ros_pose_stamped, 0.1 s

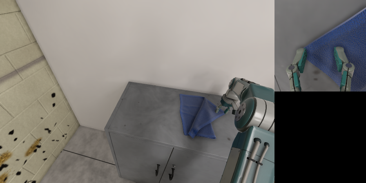R 632 -173 32, 0 0 -100, -16 99 0, 41. Base. Camera 24 177 612, 73 21 -65, 28 -96 0
pose: {position: {x: 0.6315, y: -0.1734, z: 0.0324}, orientation: {x: -0.081, y: 0.997, z: -0.001, w: 0.001}}
gripper: {position: 0.0413}
base: {forward: 0.0000, left: 0.0000, turn_left: 0.000}

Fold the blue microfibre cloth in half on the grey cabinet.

pose: {position: {x: 0.6313, y: -0.1735, z: 0.0239}, orientation: {x: -0.081, y: 0.997, z: -0.001, w: 0.000}}
gripper: {position: 0.0410}
base: {forward: 0.0000, left: 0.0002, turn_left: 0.000}
